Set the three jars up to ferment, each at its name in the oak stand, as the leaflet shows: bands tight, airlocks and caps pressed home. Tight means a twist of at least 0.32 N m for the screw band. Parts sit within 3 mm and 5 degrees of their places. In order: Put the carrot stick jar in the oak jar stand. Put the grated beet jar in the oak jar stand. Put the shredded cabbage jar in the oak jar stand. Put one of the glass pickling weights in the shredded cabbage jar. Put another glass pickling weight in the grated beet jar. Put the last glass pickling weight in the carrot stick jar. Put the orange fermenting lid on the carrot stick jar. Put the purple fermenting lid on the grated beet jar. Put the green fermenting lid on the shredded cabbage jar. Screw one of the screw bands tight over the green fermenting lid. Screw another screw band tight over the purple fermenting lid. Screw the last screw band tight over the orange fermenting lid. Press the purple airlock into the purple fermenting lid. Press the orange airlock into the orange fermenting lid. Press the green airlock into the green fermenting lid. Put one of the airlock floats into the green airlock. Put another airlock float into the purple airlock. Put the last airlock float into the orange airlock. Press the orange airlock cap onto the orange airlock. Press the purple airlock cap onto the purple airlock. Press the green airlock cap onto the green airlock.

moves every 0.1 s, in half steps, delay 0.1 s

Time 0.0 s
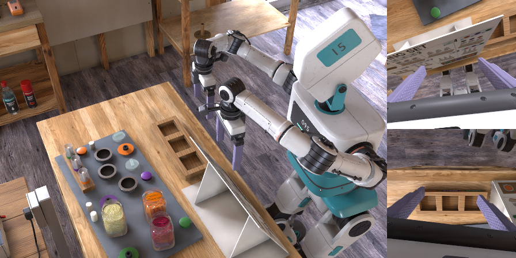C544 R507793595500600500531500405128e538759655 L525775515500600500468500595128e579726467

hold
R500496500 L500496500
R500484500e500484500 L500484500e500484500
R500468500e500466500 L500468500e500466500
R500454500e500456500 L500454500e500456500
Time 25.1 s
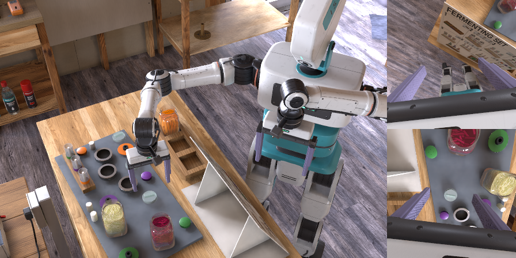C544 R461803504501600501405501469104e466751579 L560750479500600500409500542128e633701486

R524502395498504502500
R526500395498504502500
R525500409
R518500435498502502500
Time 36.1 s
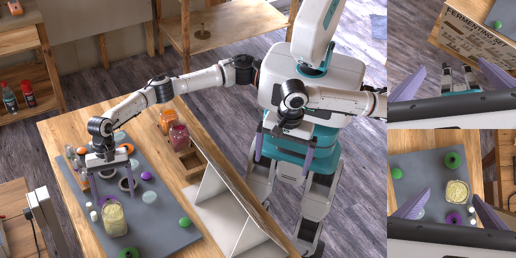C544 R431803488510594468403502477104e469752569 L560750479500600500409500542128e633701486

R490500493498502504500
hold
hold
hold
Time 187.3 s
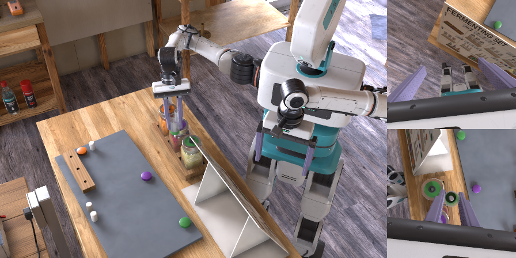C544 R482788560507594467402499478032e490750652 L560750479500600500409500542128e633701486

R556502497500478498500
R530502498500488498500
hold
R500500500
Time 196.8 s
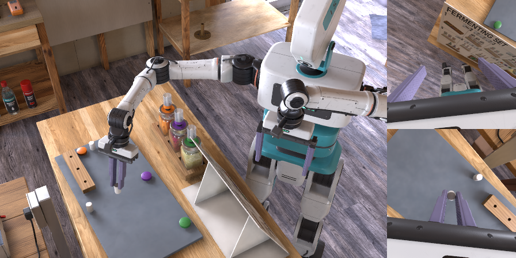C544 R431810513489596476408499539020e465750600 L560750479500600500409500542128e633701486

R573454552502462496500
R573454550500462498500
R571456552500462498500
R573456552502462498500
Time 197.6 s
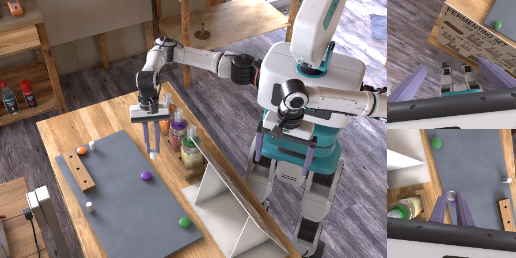C544 R463791537503597474402499483020e471747626 L560750479500600500409500542128e633701486

R573456552502462498500
R571456552500462498500
R573460554500460498500e511506523
R575470557502460496500e511510521
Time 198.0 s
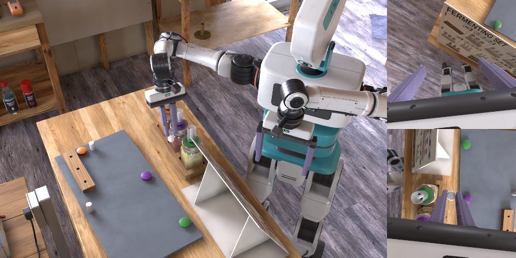C544 R479781548510597476410498456020e475746633 L560750479500600500409500542128e633701486

R567484552502466496500e511508521
R554496541502474498500
R537502526500482498500
R517502511500490498500
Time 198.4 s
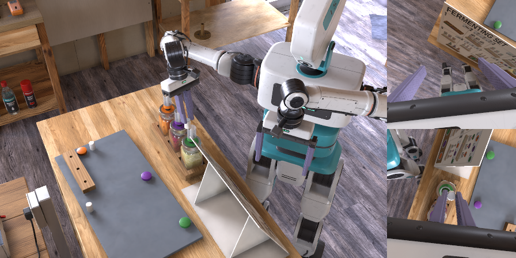C544 R493778560516597480424499435020e478748639 L560750479500600500409500542128e633701486

hold
hold
hold
hold
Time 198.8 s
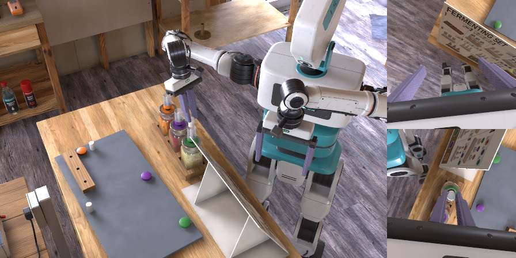C544 R495778561517597481427500432020e479748640 L560750479500600500409500542128e633701486

R498504500
R498510500
R500516500
R500522500
R500530500
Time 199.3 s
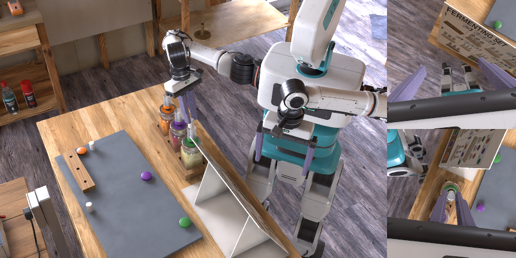C544 R495780561517597481426500432020e480748641 L560750479500600500409500542128e633701486

R500532500
R500526500
R500516500
R500508500
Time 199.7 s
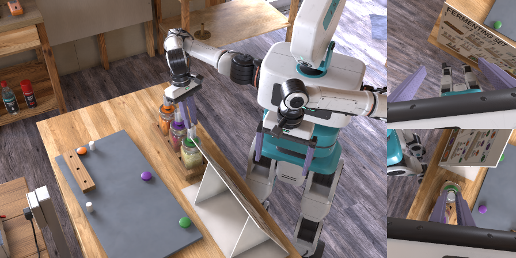C544 R495786561518597481427500432020e482749644 L560750479500600500409500542128e633701486

R500502500
hold
hold
R500500500500500500514
R500500500500500500509
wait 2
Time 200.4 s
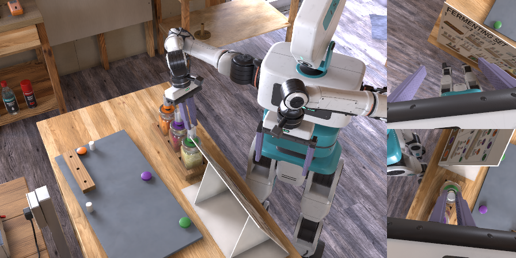C544 R495787561517597481426500432020e482749644 L560750479500600500409500542128e633701486

hold
hold
hold
hold
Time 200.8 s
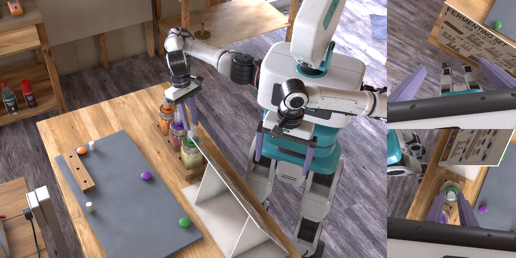C544 R495787561517597481426500432029e482749644 L560750479500600500409500542128e633701486

R500492500
R500476500
R492466496500506500500
R481466487500518500500
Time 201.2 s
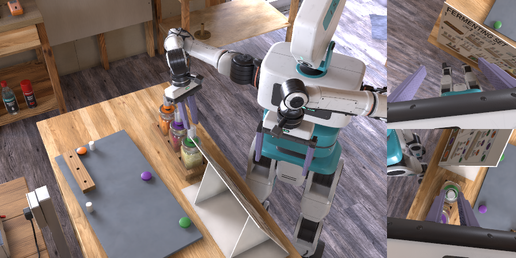C544 R495785561517597481427500432029e482748643 L560750479500600500409500542128e633701486

R463480478500528500500
R444500467500532500500
R431518456500534500515
R423530453500534500500
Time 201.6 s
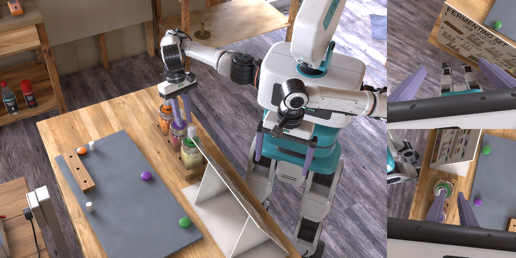C544 R487780556514597478415500447029e478747639 L560750479500600500409500542128e633701486

R419538451500536502500
R419542453500538502500
R421542453498538502500
R421544453498538502500
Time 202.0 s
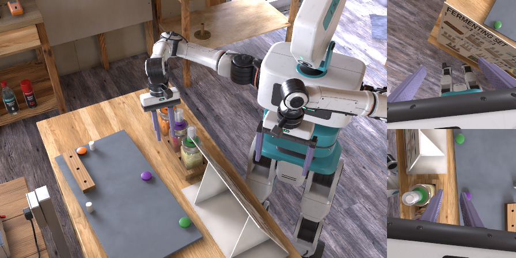C544 R470788546508597476404501472045e475746633 L560750479500600500409500542128e633701486

R421544453500536502500
R421544453500536502500
R421544453498538502500
R421544453498538502500
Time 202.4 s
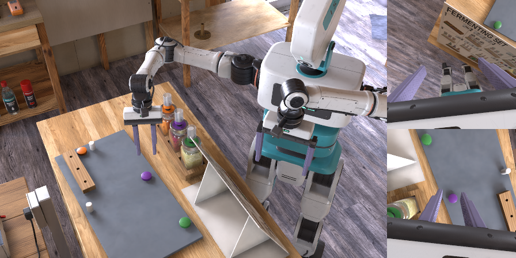C544 R453798536501597475400501499044e470747624 L560750479500600500409500542128e633701486

R421542455500538504500
R421542455500538504500e483504445
R421544453500536502500
R419542453498536502500
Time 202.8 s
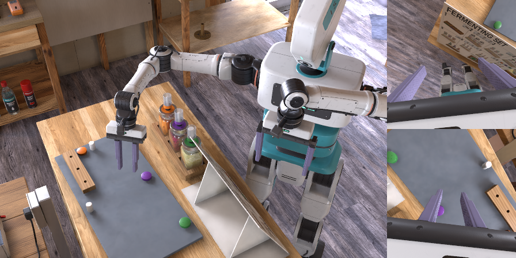C544 R436807526494597476404501528044e467749612 L560750479500600500409500542128e633700486

R421546455500538502500
R421544455500538504500
R421542455500538504500
R421542455500538502500
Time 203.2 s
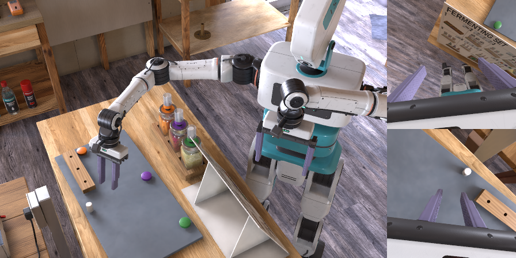C544 R418817516487597479415501553044e465752595 L560750479500600500409500542128e633700486

R430538460500532502500
R446528469500524504500
R465516482500516504500
hold
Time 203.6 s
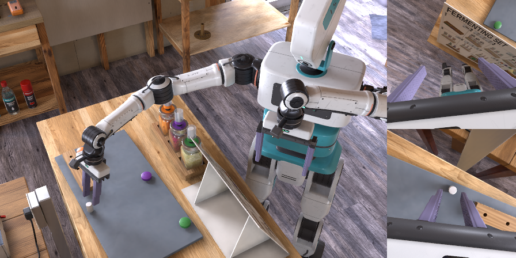C544 R404825507483597483430501572044e468755573 L560750479500600500409500542128e633700486

R494500498
hold
hold
R502506498500500500492
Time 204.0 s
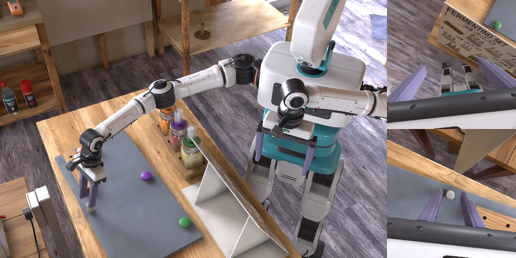C544 R402826507481597483432500574044e470755569 L560750479500600500409500542128e633700486

R504514498
R502520498
R500522500
R500514500
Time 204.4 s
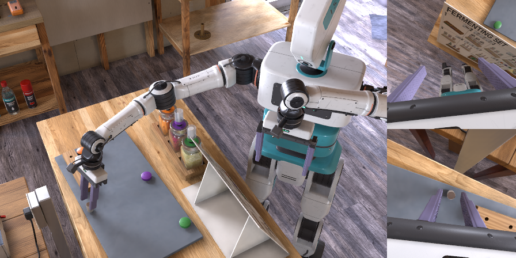C544 R402828506481597483432500574044e470757569 L560750479500600500409500542128e633700486

hold
hold
R500500500500500502464
hold
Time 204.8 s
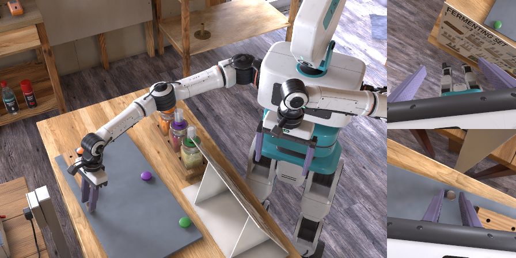C544 R402830506481597483432500574036e470757569 L560750479500600500409500542128e633700486

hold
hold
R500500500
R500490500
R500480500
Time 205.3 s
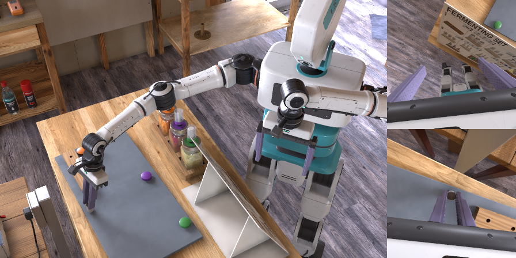C544 R402830506480597483432499574021e470757570 L560750479500600500409500542128e633700486

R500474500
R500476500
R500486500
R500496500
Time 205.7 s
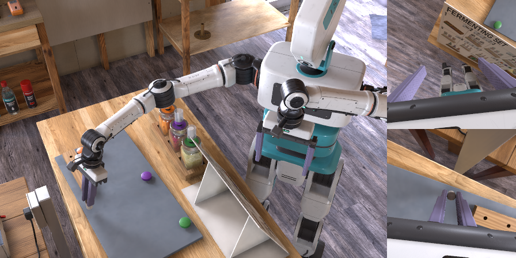C544 R402825506480597483432499574022e469755571 L560750479500600500409500542128e633700486

hold
hold
hold
hold
R511492511500496500500
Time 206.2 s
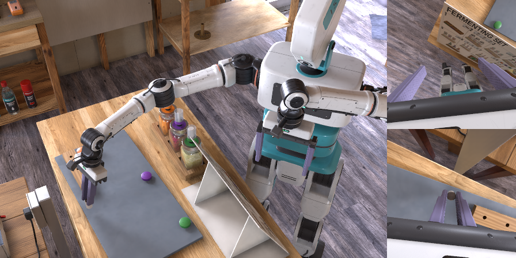C544 R402825506480597483432499574021e469755571 L560750479500600500409500542128e633700486

R527482524500490500500
R542472543500484498500
R557462555498478498500
R564458564500476498500
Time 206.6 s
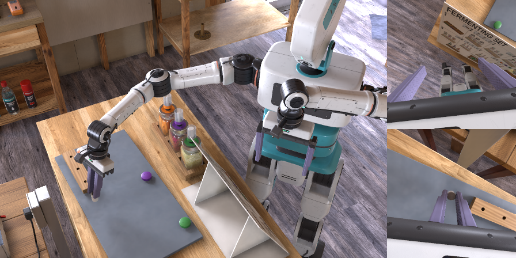C544 R409820513481596481426499567021e466754583 L560750479500600500409500542128e633700486

R568456566500474498500
R568454564500474496500
R568454564500474496500
R568456564502474496500
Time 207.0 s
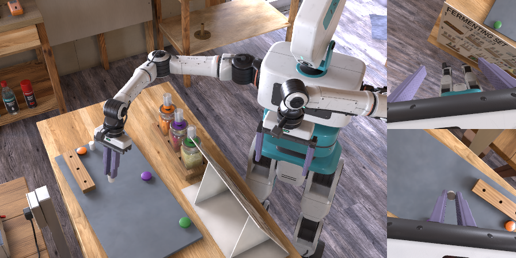C544 R424810527485596477415499552021e466750607 L560750479500600500409500542128e633700486

R568456564502474498500
R568456564500474498500
R568454566500474498500e528494570
R566454566500474498500e530500564
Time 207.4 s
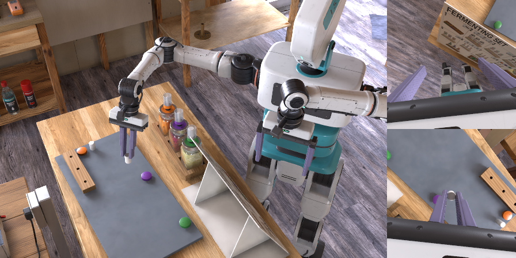C544 R439801541490596475406499535021e471747625 L560750479500600500409500542128e633700486

R566456564502474498500e532504562
R568456564502474496500e535504556
R568454566500474496500e537506552
R568454566500472498500
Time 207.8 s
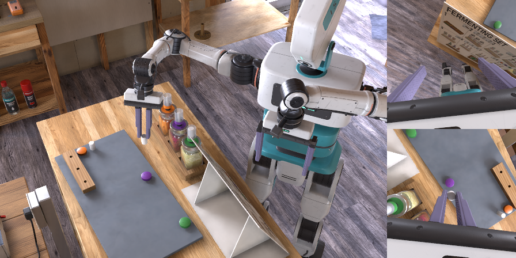C544 R453791555495596474401499516021e479747639 L560750479500600500409500542128e633701486

R568456566502472498500
R568456566502474498500
R566456566500474498500
R568466566500474498500e553494549
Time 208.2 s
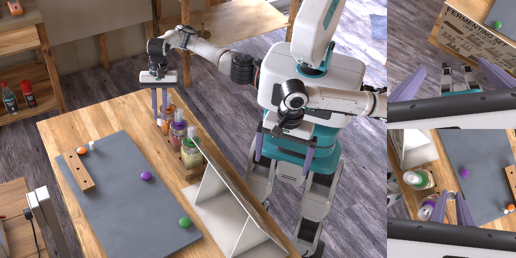C544 R468781570500596474400499497020e488749650 L560750479500600500409500542128e633701486

R568480566502474498500e571478556
R557492555502478498500e569476548
R540498536500486498500e550488531
R521502519500492498500
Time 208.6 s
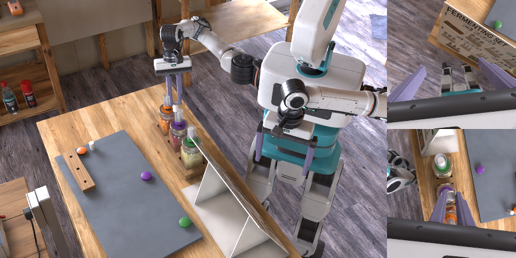C544 R481778582504597475402499480020e502746661 L560750479500600500409500542128e633701486

hold
R500500500500500498500
hold
hold
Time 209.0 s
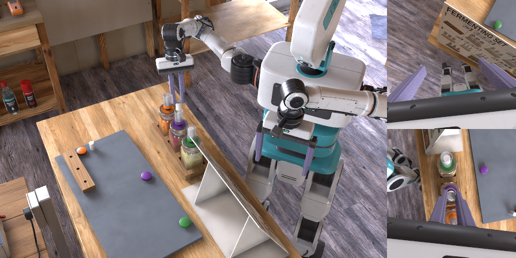C544 R483778584506597475402500478020e505746663 L560750479500600500409500542128e633700486

R500504500
R498510502
R498516502
R500520500
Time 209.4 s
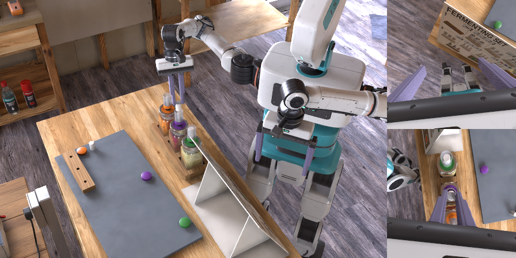C544 R483779584506597475402500478020e505746663 L560750479500600500409500542128e633700486

R500528500
R500532500
R500526500
R500518500
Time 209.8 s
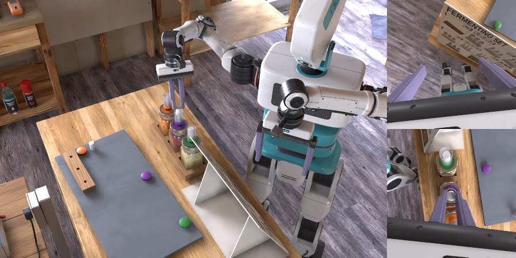C544 R483785584506597475402500478020e508747664 L560750479500600500409500542128e633700486

R500510500
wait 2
R500498500500500500515
R500500500500500500510
R500500500
hold
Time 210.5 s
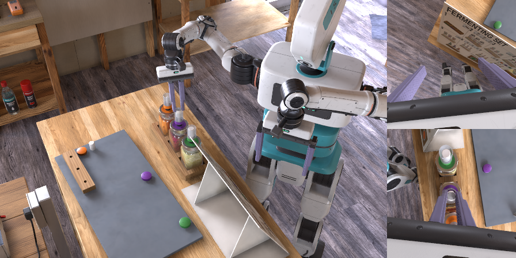C544 R483787584506597475402500478020e509748665 L560750479500600500409500542128e633700486

hold
hold
R500498500
R500486500
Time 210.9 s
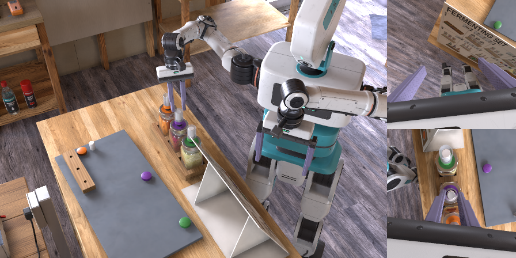C544 R483787584506597475402500478030e509748665 L560750479500600500409500542128e633700486

R498472500
R486468499502506500500
R472470500502514500500
R446488501504520500500e473490484
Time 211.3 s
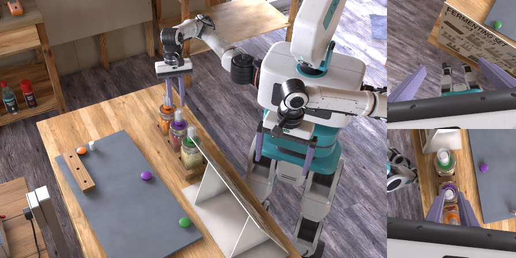C544 R481781584505597475402500481030e507746664 L560750479500600500409500542128e633700486

R422510499504522500514
R410530499504522500500
R404542498506524502500
R404550500506526502500
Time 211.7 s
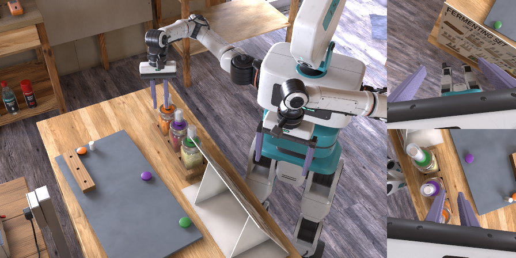C544 R464784584501597478400501498036e501744660 L560750479500600500409500542128e633701486

R404554500506526502500
R404554500506526502500e460502470
R406554500504526502500
R406556498504526502500
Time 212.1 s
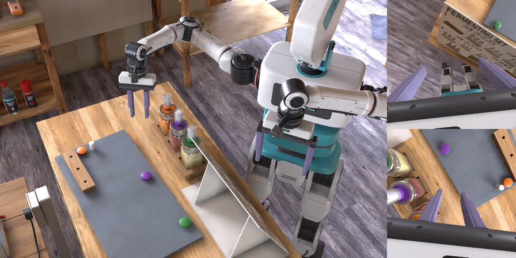C544 R443796584498598482402501517044e492742654 L560750479500600500409500542128e633700486

R406558500506526500500
R406556500506526500500
R406556500504526500500
R406554500504526502500
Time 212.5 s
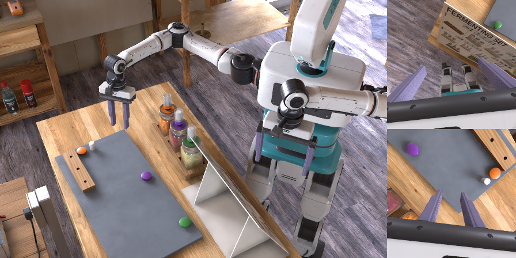C544 R422808584496599487407501536044e483743644 L560750479500600500409500542128e633700486

R406554500506524502500
R408554499506524500500
R410554499504524500500
R426542500504520500500
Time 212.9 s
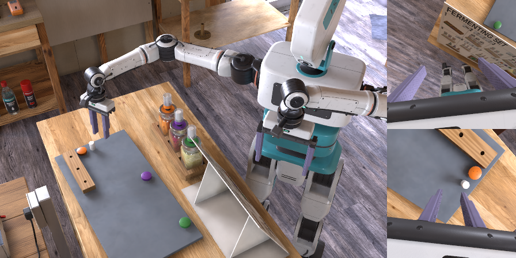C544 R402820584496600491415501553044e472746628 L560750479500600500409500542128e633700486

R448530501504514502500
R470516500502508502500
hold
hold
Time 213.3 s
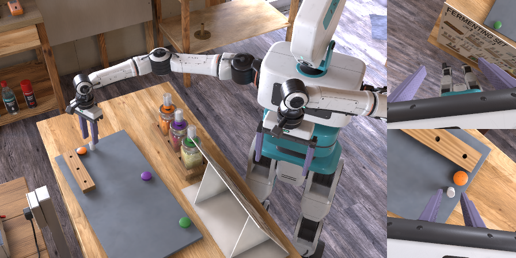C544 R393826584496600493421501561044e467751613 L560750479500600500409500542128e633700486

hold
R502506500500500502492
R504514498
R502520498
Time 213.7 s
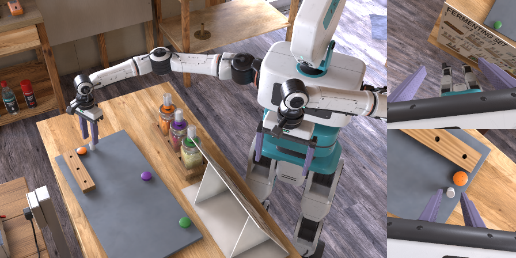C544 R393827584495600493421500561044e467751613 L560750479500600500409500542128e633700486

R502520500
R500514500
R500504500
hold
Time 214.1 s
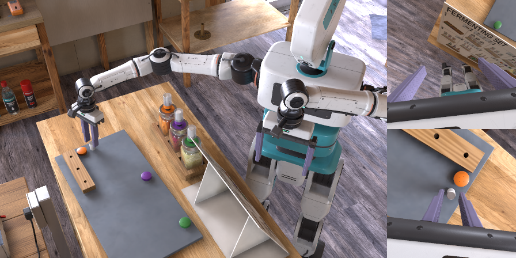C544 R393830584495600493421500561036e467752614 L560750479500600500409500542128e633700486

R500500500500500500464
R500500500
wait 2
R500498500
R500490500
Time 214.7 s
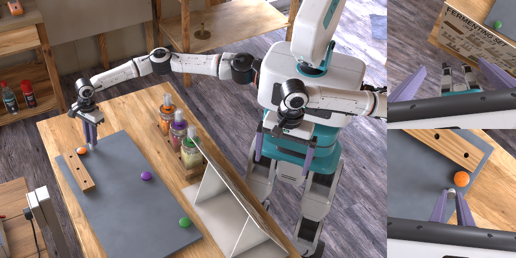C544 R393830583495600493421500561021e467752614 L560750479500600500409500542128e633700486

R500480500
R500474500
R500476500
R500486500
